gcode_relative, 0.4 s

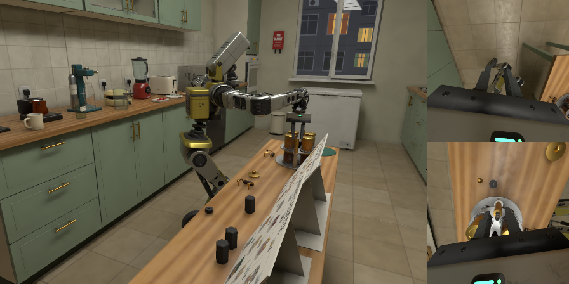R 355 -420 174, -5 -13 -99, -94 34 0, 30. L 268 390 273, 0 0 -100, 57 -82 0, 30. Base. Camera -412 -1655 557, 25 93 -29, 97 -26 1

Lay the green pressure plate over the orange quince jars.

T1 G91 G1 X15.1 Y-30.2 Z46.5 A1.7 B-0.5 C7.9 S47.1
